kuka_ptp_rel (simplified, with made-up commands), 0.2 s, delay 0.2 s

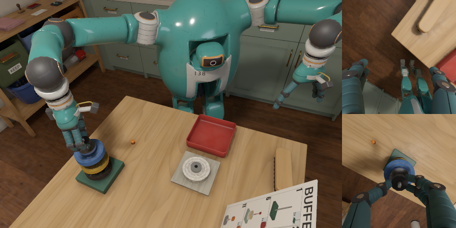R joints 94 92 -76 81 -76 97 -166, 449 -495 187, 0 0 -100, 100 -6 0, 26, tips 0 -22 145, 12 22 146, -12 20 146. L joints 89 64 -60 105 -82 99 -29, 445 198 150, 0 0 -100, 0 -100 0, 126, tips 0 75 145, 12 -74 147, -12 -74 147. Torso joints 482. Base. Camera 919 -295 690, -70 10 -71, 21 97 -8

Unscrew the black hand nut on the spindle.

R: PTP_REL {A1 -0.05, A2 0.10, A3 0.06, A4 0.15, A5 -0.02, A6 -0.10, A7 8.89}
R: GRIP(31.9)
R: SET_thumb({thumb_x 0.0, thumb_y -4.6, thumb_z 0.2})
R: SET_index({index_x 0.0, index_y 4.5, index_z 0.2})
R: SET_middle({middle_x 0.0, middle_y 4.7, middle_z 0.1})
